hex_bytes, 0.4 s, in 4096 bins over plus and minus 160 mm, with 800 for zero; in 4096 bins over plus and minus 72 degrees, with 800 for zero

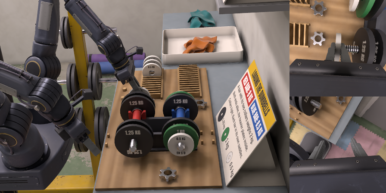R -217 781 1128, 37 90 23, 52 0 -85, 69. L -87 888 1630, 43 90 -3, -5 0 -100, 13. Base. Camera 1853, -4 49 87, 100 7 0

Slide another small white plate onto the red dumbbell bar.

8008008008008008006097F981C809800800800EFE800800800
